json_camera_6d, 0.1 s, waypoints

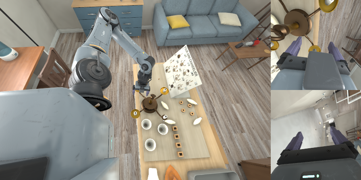R 452 483 29, 98 -11 -14, 16 20 97, 94. L 39 26 794, -7 56 82, -100 -9 -3, 94. Base. Head 85 63. Camera 1724, 0 -45 -89
{"right": {"position": [0.452, 0.483, 0.029], "rotation": [0.077, 0.975, -0.210, 0.162, 0.196, 0.967], "gripper": 0.094}, "left": {"position": [0.039, 0.026, 0.794], "rotation": [-0.055, 0.823, -0.565, -0.996, -0.086, -0.029], "gripper": 0.094}, "base": [0.000, 0.000, 0.000], "head": [1.483, 1.108]}

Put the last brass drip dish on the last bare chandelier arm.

{"right": {"position": [0.452, 0.483, 0.029], "rotation": [0.076, 0.975, -0.210, 0.162, 0.196, 0.967], "gripper": 0.094}, "left": {"position": [0.056, -0.032, 0.820], "rotation": [0.382, 0.816, -0.434, -0.924, 0.345, -0.163], "gripper": 0.094}, "base": [0.000, -0.001, 0.000], "head": [1.481, 1.108]}
